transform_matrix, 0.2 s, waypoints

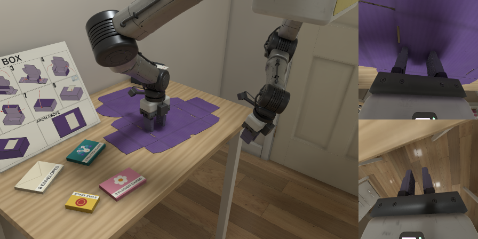R 93 -4 825, 34 -5 -94, -13 -99 0, 20. L 391 127 814, 0 0 -100, -14 -99 0, 45. Base. Camera -238 873 1408, 50 -71 -51, -80 -60 5
right matrix: 0.932 -0.133 0.337 0.093 -0.124 -0.991 -0.047 -0.004 0.340 0.002 -0.940 0.825; gripper: 0.020
left matrix: 0.991 -0.137 0.002 0.391 -0.137 -0.991 0.001 0.127 0.001 -0.001 -1.000 0.814; gripper: 0.045
base: 0.000 0.000 0.000

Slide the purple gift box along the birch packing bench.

right matrix: 0.932 -0.133 0.336 0.092 -0.124 -0.991 -0.047 -0.005 0.339 0.003 -0.941 0.826
left matrix: 0.991 -0.136 -0.003 0.372 -0.136 -0.991 -0.002 0.123 -0.003 0.002 -1.000 0.807
